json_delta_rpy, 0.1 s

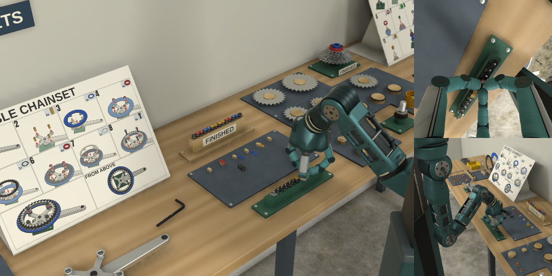R 233 236 31, 0 0 -100, -72 -69 0, 8, tips 0 -13 136, 10 6 136, -10 6 136. Base. Camera -808 364 843, 82 9 -56, 9 -100 -3

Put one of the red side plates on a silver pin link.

{"arm": {"grip": 0.06, "thumb": {"thumb_x": 0.0, "thumb_y": -1.0, "thumb_z": -0.1}, "index": {"index_x": 1.0, "index_y": 1.0, "index_z": 0.1}, "middle": {"middle_x": -1.4, "middle_y": 1.9, "middle_z": 0.5}}}
